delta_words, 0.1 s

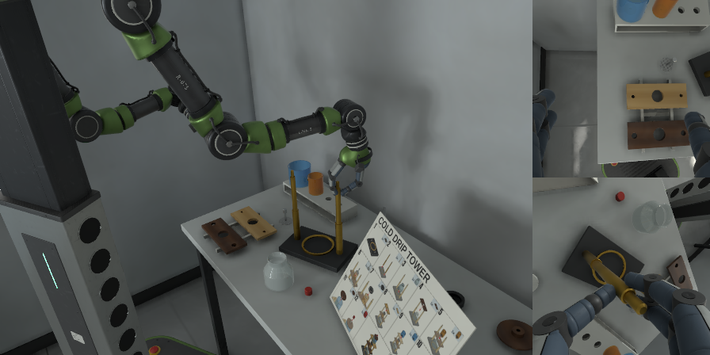R 146 715 1179, -42 91 -3, -90 -42 -6, 8, tips 0 -14 145, 12 12 146, -12 10 147. L -237 692 1503, 39 91 11, 43 -7 -90, 126, tips 0 75 145, 12 -74 147, -12 -74 147. Base. Camera 1690, -5 48 87, 100 10 0

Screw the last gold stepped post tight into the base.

R right 0 cw 2 close 8t500514495i500491496m500492497 L right 0 B500500500
